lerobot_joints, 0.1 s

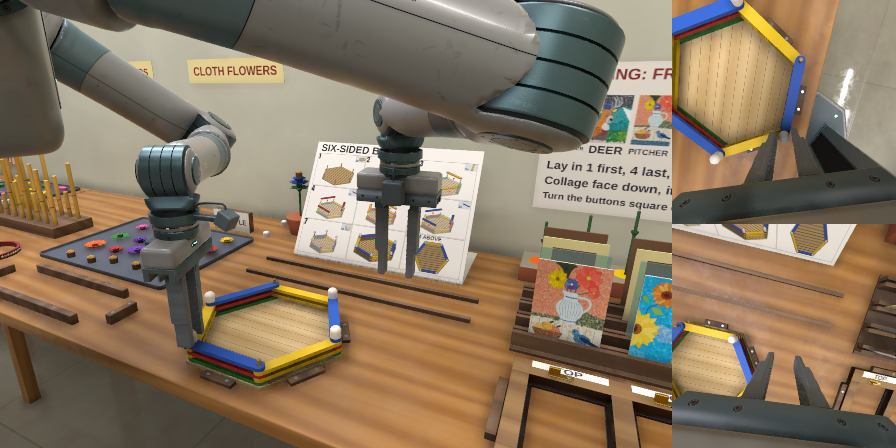R joints 69 40 -88 106 71 -83 37, 560 -199 122, 0 0 -100, 49 -87 0, 36. L joints 56 3 -109 124 51 -94 80, 246 -60 54, 0 0 -100, -72 -69 0, 27. Torso joints 805. Base. Camera 50 -682 440, 59 74 -32, 78 -62 -1
{"right_j1.pos": 68.6, "right_j2.pos": 40.1, "right_j3.pos": -88.0, "right_j4.pos": 105.7, "right_j5.pos": 70.7, "right_j6.pos": -83.1, "right_j7.pos": 37.4, "right_grip.pos": 28, "left_j1.pos": 55.7, "left_j2.pos": 2.8, "left_j3.pos": -108.8, "left_j4.pos": 124.2, "left_j5.pos": 50.8, "left_j6.pos": -94.2, "left_j7.pos": 79.7, "left_grip.pos": 21, "t1.pos": 804.6, "forward.pos": 0.0, "left.pos": 0.0, "turn_left.pos": 0.0}

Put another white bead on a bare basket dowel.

{"right_j1.pos": 68.6, "right_j2.pos": 40.1, "right_j3.pos": -88.0, "right_j4.pos": 105.7, "right_j5.pos": 70.7, "right_j6.pos": -83.0, "right_j7.pos": 37.4, "right_grip.pos": 28, "left_j1.pos": 55.7, "left_j2.pos": 2.8, "left_j3.pos": -108.8, "left_j4.pos": 124.1, "left_j5.pos": 50.9, "left_j6.pos": -94.3, "left_j7.pos": 79.7, "left_grip.pos": 25, "t1.pos": 804.7, "forward.pos": 0.1, "left.pos": 0.0, "turn_left.pos": 0.0}
